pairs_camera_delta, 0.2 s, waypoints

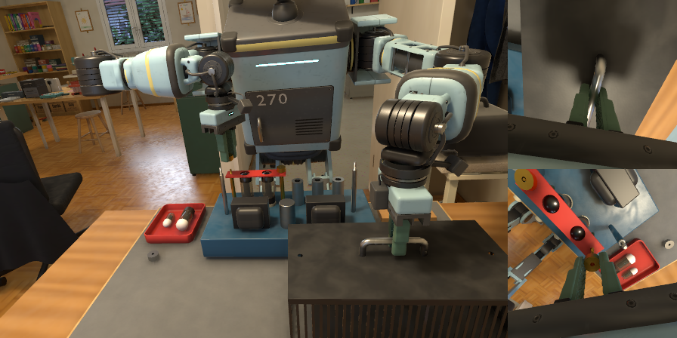R -63 -35 808, 9 91 41, -55 39 -74, 20. L 240 126 545, 10 91 40, -10 41 -91, 11. Base. Camera 691, -9 -91 -41

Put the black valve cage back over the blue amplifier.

R: position x=+3 y=+25 z=+11 rotation rx=-0.1 ry=+0.0 rz=+0.0 grip=-20 | L: position x=+0 y=-1 z=+0 rotation rx=+0.3 ry=+0.2 rz=+0.1 grip=-11 | base forward=+1 left=+0 turn_left=+0.0
